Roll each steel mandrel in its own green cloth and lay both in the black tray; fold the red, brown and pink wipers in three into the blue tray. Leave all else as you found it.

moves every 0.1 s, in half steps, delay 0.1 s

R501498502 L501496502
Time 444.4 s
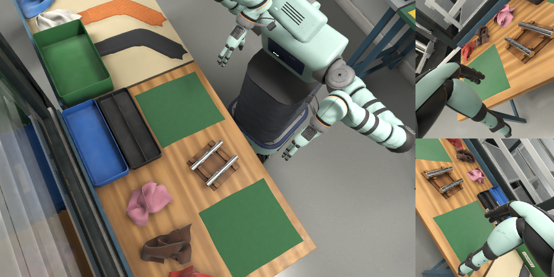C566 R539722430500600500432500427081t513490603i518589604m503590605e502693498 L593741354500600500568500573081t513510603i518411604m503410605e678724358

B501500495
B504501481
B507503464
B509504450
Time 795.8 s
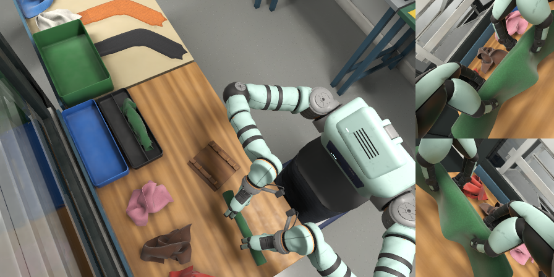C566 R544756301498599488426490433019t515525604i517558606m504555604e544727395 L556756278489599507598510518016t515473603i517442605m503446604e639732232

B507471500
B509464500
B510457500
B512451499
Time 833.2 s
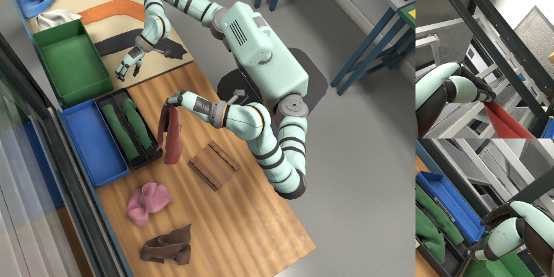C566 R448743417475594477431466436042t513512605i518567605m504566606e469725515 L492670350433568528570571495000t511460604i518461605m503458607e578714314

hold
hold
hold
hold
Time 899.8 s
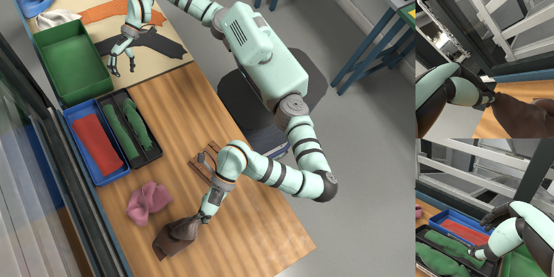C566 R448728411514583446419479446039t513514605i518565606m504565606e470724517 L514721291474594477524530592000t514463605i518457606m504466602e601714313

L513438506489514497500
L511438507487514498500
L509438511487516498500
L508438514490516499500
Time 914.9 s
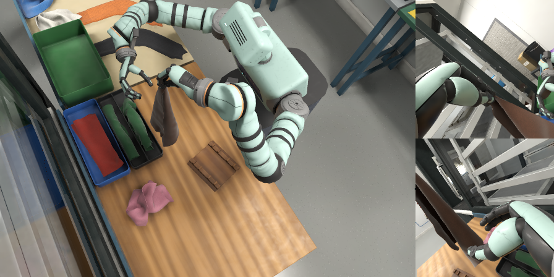C566 R468714386577527442440500420041t513513605i518566606m504566606e462737495 L487665361443579524568562460000t513462605i518458605m503464603e561707324

R521500497501520502500t500506499i500496499m500498499
R524500497501520502500t500502500i500498500m500498500
R524500497501520502500t500505499i500496499m500497499
R524500497501520502500t500500501i500499500m500498500
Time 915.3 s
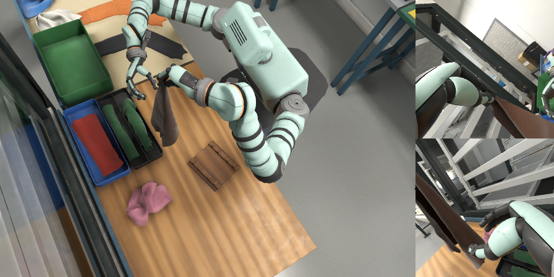C566 R472715385568528432429500430034t513516604i518563605m504564605e463731500 L487665361443579524568562460000t513462605i518458605m503464603e561707324

R523500496501520502500t500503500i500498500e509462511
R523500496503520501500t500499500i500501500m500501500
R524498497503520501500m500499500
R524500497501520502500t500499500i500501500m500501500
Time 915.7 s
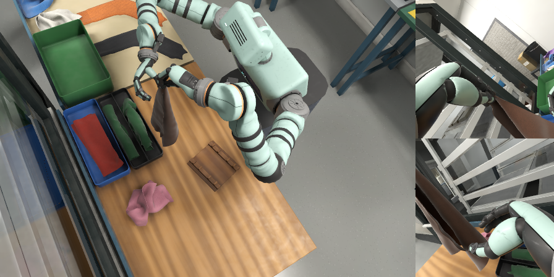C566 R476716384556529423419500441031t513518604i518561605m504562605e465723503 L487665361443579524568562460000t513462605i518458605m503464603e561707324

R523500496501520502500t500505500i500497500m500498500
R523498496502520499500t500501500i500499500
R521498497502518499500t500503500i500499500
R519498496501516502500t501509498i500495499m500497499
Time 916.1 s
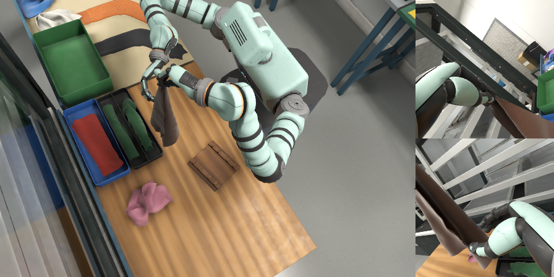C566 R480716382544530415411500454028t513520604i518560605m504561605e465721500 L487666361443579524568562460000t513462605i518458605m503464603e561707324

R515498498501512502500t500501500i500500501m499500500
R509498499500508500500t500497501i500501501m500500501
R505498501500504500500
hold
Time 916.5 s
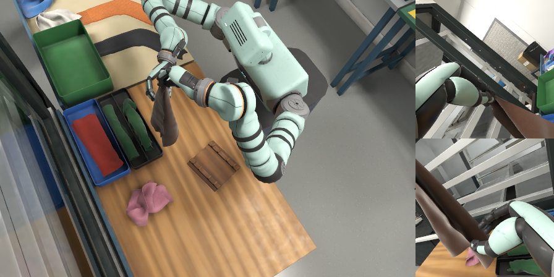C566 R483716382536531412407500462025t513522604i518559606m503560605e465720497 L487665361443578524568562460000t513462605i518458605m503464603e561707324

hold
R503498501499498503500i500499500m500499500
R503498498497496507500t500501500i500498500m500498500
R505498497496494509500
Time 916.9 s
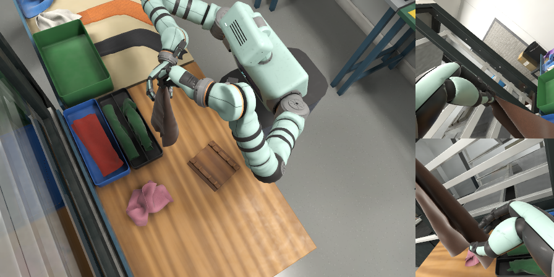C566 R483717382535531412407499463028t513519605i518560606m504560606e465720496 L487665361443579524568562460000t513462605i518458605m503464603e561707324

R505500497495492512500t500502500
R505500497494492513500i500499500m500499500
R506500494494492513500t500502499i500498499
R508500493494492510500t500501500i500499500m500499500
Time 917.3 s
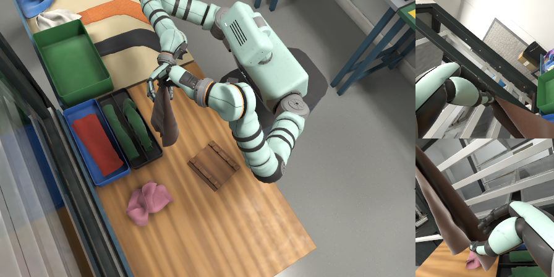C566 R484717381537531413410490458024t513521605i518558606m504558606e464722496 L487666361443579524568562460000t513462605i518458605m503464603e561707324

R508500493497494507500
R507500491
R508500490498498501500
R508502490
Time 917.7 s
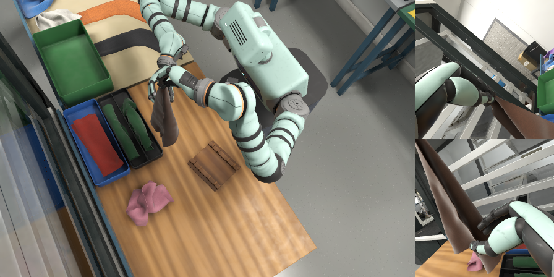C566 R485718379539531414412484454023t513522605i518557606m504557606e463724494 L487665361443579524568562460000t513462605i518458605m503464603e561707324

R507502489
R507502489
R507500491
R506500494
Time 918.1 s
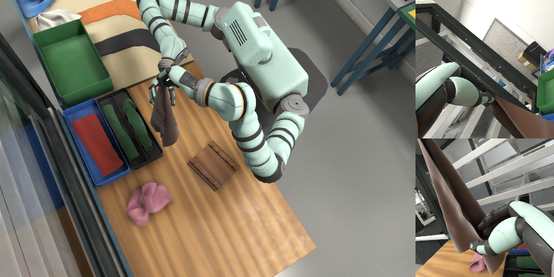C566 R486719376540531414413483454022t513522605i518557606m504557606e463726491 L487666361443579524568562460000t513462605i518458605m503464603e561707324

R504498495
R503498498
hold
hold
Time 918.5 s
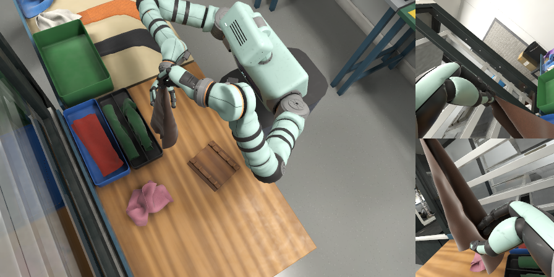C566 R487719375540531414413483454022t513522605i518557606m504557606e462726490 L487665361443579524568562460000t513462605i518458605m503464603e561707324

hold
hold
hold
hold
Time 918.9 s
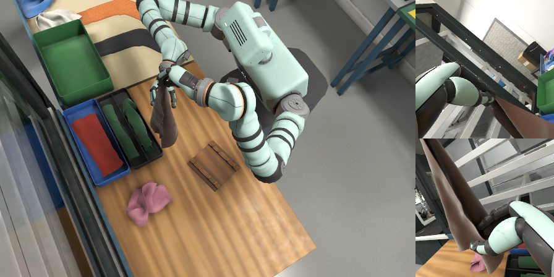C566 R487719375540531414413483454022t513522605i518557606m504557606e462726490 L487665361443578524568562460000t513462605i518458605m503464603e561707324

hold
hold
hold
hold
